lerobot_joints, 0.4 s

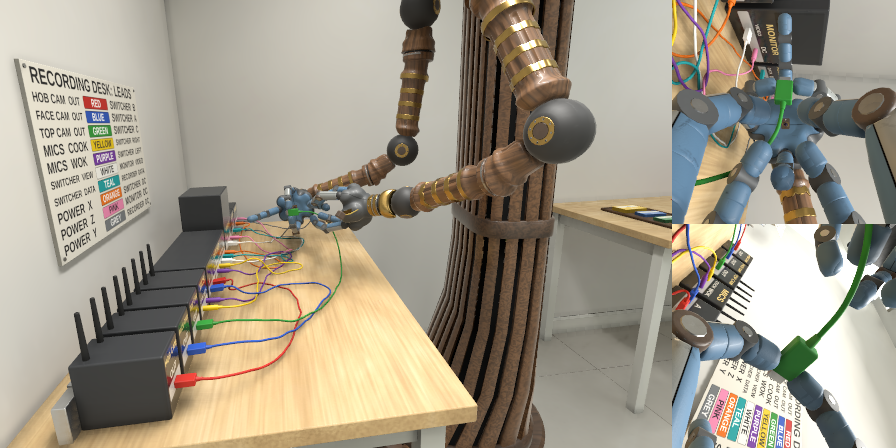R joints -53 2 65 69 87 -100 -102, 509 -20 165, 3 100 4, 13 -5 99, 16, tips 0 -17 162, 115 0 177, 0 18 162, -122 0 175. L joints -62 -40 6 109 -106 -28 -18, 418 20 181, 85 -50 -16, 46 56 69, 38, tips 0 29 179, 29 0 179, 0 -28 179, -28 0 179. Torso joints 601. Base. Camera 334 1179 436, 3 -97 -25, -100 -2 -3
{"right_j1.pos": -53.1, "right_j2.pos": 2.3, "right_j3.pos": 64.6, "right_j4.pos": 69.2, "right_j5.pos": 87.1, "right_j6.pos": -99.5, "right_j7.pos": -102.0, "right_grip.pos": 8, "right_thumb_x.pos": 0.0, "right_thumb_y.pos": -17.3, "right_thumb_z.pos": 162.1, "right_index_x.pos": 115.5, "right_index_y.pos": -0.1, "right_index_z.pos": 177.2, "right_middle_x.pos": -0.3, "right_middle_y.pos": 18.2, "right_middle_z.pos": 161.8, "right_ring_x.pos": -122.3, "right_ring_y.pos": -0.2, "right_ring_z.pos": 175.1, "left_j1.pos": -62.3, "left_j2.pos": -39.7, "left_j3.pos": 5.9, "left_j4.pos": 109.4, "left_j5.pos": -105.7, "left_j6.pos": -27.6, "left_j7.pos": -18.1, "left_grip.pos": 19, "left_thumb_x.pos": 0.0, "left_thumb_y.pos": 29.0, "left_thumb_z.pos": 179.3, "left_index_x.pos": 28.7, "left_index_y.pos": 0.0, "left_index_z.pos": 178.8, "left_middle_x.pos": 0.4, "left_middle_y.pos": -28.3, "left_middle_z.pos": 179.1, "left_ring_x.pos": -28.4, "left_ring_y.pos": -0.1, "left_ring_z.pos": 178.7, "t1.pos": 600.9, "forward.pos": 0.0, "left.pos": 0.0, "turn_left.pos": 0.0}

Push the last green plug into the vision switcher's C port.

{"right_j1.pos": -51.7, "right_j2.pos": 4.2, "right_j3.pos": 65.2, "right_j4.pos": 67.3, "right_j5.pos": 85.4, "right_j6.pos": -102.0, "right_j7.pos": -102.8, "right_grip.pos": 1, "right_thumb_x.pos": 0.0, "right_thumb_y.pos": -12.2, "right_thumb_z.pos": 158.7, "right_index_x.pos": 116.1, "right_index_y.pos": -0.1, "right_index_z.pos": 176.3, "right_middle_x.pos": -0.1, "right_middle_y.pos": 9.9, "right_middle_z.pos": 156.7, "right_ring_x.pos": -128.6, "right_ring_y.pos": -0.2, "right_ring_z.pos": 170.4, "left_j1.pos": -62.4, "left_j2.pos": -39.8, "left_j3.pos": 5.9, "left_j4.pos": 109.4, "left_j5.pos": -105.8, "left_j6.pos": -27.7, "left_j7.pos": -17.9, "left_grip.pos": 19, "left_thumb_x.pos": 0.0, "left_thumb_y.pos": 29.0, "left_thumb_z.pos": 179.3, "left_index_x.pos": 28.3, "left_index_y.pos": 0.0, "left_index_z.pos": 178.8, "left_middle_x.pos": 0.4, "left_middle_y.pos": -28.4, "left_middle_z.pos": 179.0, "left_ring_x.pos": -27.6, "left_ring_y.pos": -0.1, "left_ring_z.pos": 178.8, "t1.pos": 600.9, "forward.pos": 0.0, "left.pos": 0.0, "turn_left.pos": 0.0}
